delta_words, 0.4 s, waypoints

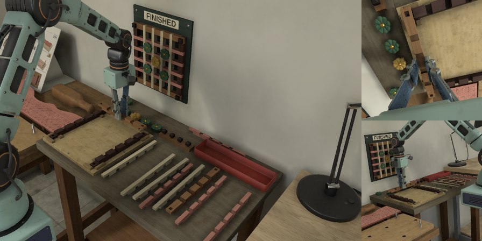R -181 664 1052, 0 100 0, -63 0 -78, 19. Base. Camera 725, 3 55 84, 100 -5 0

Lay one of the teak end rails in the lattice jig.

R right 1 down 4 near 2 tipaway 0 close 7 B500500500
